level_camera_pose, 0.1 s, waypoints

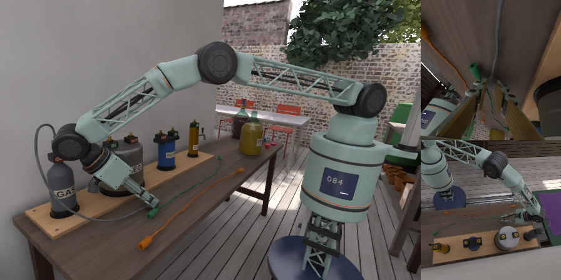R -197 451 701, 54 75 38, -69 14 71, 21. Base. Camera 1208, 2 27 96, 100 -7 0
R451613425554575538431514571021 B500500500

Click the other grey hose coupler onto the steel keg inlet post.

R451598425549585519435521574000 B501500500
